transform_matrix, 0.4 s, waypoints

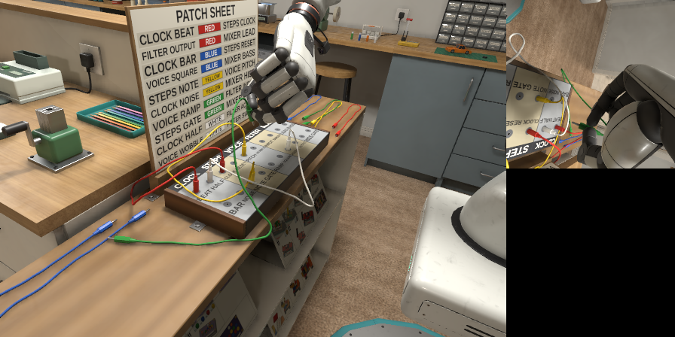R 529 55 181, 56 47 -68, -76 63 -19, 0, tips 24 53 155, 26 78 157, 9 64 89, -15 61 79, -31 59 72. Base. Camera 234 579 421, 40 -76 -51, -87 -50 6
matrix: -0.340 -0.758 0.557 0.529 -0.621 0.626 0.473 0.055 -0.707 -0.185 -0.683 0.181; gripper: 0.000; thumb: 0.024 0.053 0.155; index: 0.026 0.078 0.157; middle: 0.009 0.064 0.089; ring: -0.015 0.061 0.079; little: -0.031 0.059 0.072
base: 0.000 0.000 0.000

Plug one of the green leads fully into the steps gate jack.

matrix: -0.422 -0.703 0.573 0.525 -0.549 0.701 0.456 0.042 -0.722 -0.122 -0.681 0.141; thumb: 0.025 0.061 0.151; index: 0.028 0.069 0.152; ring: -0.014 0.062 0.080
